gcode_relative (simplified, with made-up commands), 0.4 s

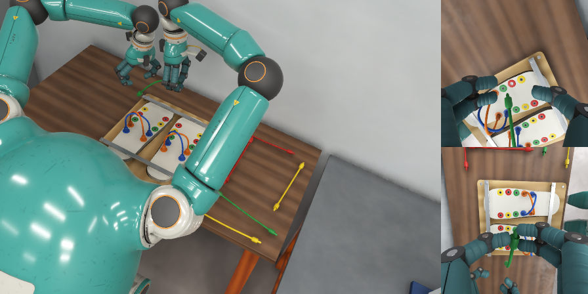R 456 -36 1018, -3 -16 -99, -100 -7 4, 6, tips 0 -13 129, 12 11 130, -12 10 131. L 500 130 922, 3 14 -99, 85 -53 -5, 42, tips 0 30 130, 12 -29 130, -12 -29 130. Base. Camera -280 -398 1752, 62 17 -76, 43 -89 15

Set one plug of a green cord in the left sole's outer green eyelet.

T1 G91 G1 X0.0 Y0.0 Z0.0 A0.0 B0.0 C0.0 S0.0
T2 G91 G1 X-15.9 Y-14.9 Z-13.7 A-0.5 B0.5 C3.0 S27.6
T2 M100 (thumb) 0.0 -3.5 0.0
T2 M100 (index) 0.0 6.5 0.0
T2 M100 (middle) 0.0 6.5 0.0
